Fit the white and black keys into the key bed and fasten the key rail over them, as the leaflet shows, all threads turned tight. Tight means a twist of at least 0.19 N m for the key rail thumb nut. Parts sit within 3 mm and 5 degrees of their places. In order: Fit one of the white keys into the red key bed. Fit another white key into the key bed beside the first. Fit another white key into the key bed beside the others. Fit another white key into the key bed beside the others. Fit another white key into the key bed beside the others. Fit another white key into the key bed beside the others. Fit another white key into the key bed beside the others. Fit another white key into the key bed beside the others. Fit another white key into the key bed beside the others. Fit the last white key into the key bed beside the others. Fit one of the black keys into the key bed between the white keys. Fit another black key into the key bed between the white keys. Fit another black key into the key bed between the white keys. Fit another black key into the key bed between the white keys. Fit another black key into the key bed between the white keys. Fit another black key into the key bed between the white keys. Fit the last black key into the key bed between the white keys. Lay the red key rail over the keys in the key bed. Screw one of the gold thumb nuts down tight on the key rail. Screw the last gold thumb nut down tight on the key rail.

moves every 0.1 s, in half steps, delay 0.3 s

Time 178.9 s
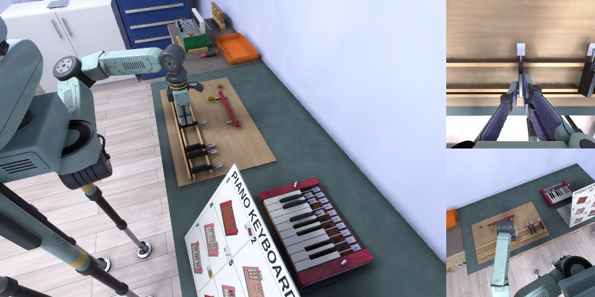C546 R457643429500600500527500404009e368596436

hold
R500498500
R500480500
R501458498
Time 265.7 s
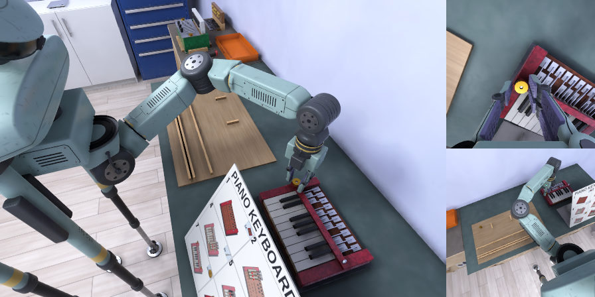C546 R547640351500600500579500439031e479586411

R502502499500392500500e499494498
R502498501500414500500
R500498500500456500500
R500500500
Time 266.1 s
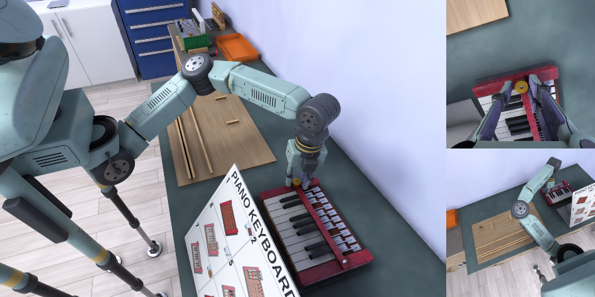C546 R547640351500600500599500512031e480587411

hold
hold
hold
hold
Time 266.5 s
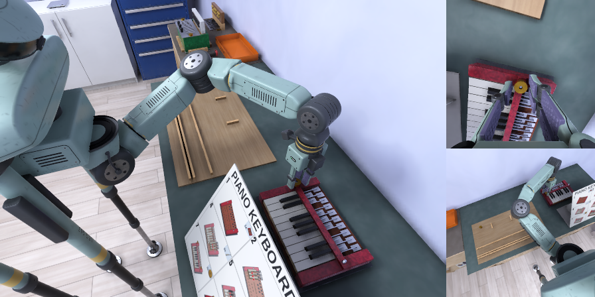C546 R547640351500600500587500550031e479584410

hold
R500502500
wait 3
R500500500500500500486
hold
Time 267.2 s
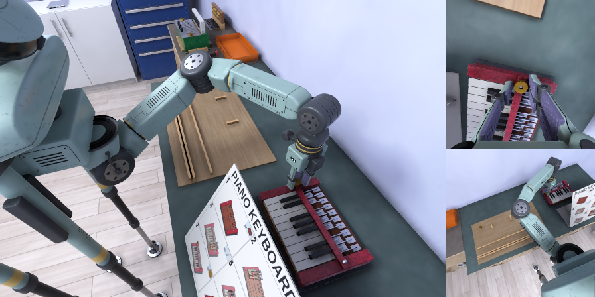C546 R547640350500600500587500549031e479585410

hold
hold
hold
hold
R498500499500524500500
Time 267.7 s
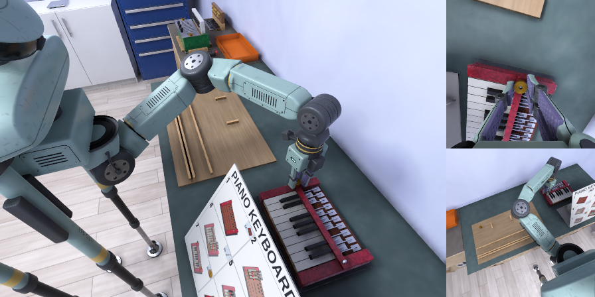C546 R547640351500600500587500549023e479585410

R498500499500564500500
R498500501500596500500
R498500501500610500500
R498500501500612500500
